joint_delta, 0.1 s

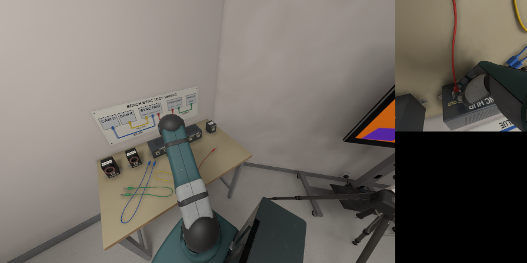R joints 32 52 104 -18 -136, 583 -362 41, 51 -80 -31, 27 49 -83, 2, tips 14 33 124, 19 56 126, 7 45 61. Torso joints 635. Base. Head -53 39. Camera -9 105 817, 46 -62 -63, -80 -60 0

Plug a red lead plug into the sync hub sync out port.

R501500500500499498t502505498i502494498m500500500 B500500500
